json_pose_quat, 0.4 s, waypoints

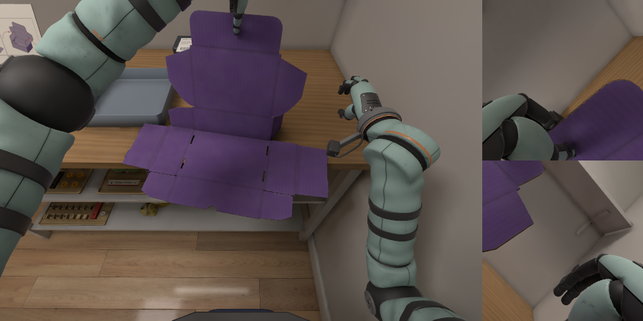R 581 -229 992, 73 -2 -68, 68 -3 73, 31, tips 13 17 104, 18 61 105, 3 61 105. L 664 8 1110, 18 1 -98, -98 -1 -18, 0, tips 11 -38 103, 18 -48 106, 4 -50 107. Base. Head 0 40. Camera 187 0 1285, 61 0 -79, 0 -100 0
{"right": {"position": [0.581, -0.229, 0.992], "rotation": [0.284, 0.661, 0.636, 0.278], "gripper": 0.031, "thumb": [0.013, 0.017, 0.104], "index": [0.018, 0.061, 0.105], "middle": [0.003, 0.061, 0.105]}, "left": {"position": [0.664, 0.008, 1.110], "rotation": [0.068, -0.708, 0.701, -0.060], "gripper": 0.000, "thumb": [0.011, -0.038, 0.103], "index": [0.018, -0.048, 0.106], "middle": [0.004, -0.050, 0.107]}, "base": [0.000, 0.000, 0.000], "head": [0.002, 0.699]}

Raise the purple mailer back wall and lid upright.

{"right": {"gripper": 0.032, "index": [0.018, 0.062, 0.105]}, "left": {"position": [0.667, 0.008, 1.107], "rotation": [0.068, -0.709, 0.699, -0.056], "thumb": [0.011, -0.049, 0.099], "index": [0.017, -0.041, 0.104], "middle": [0.004, -0.043, 0.104]}}
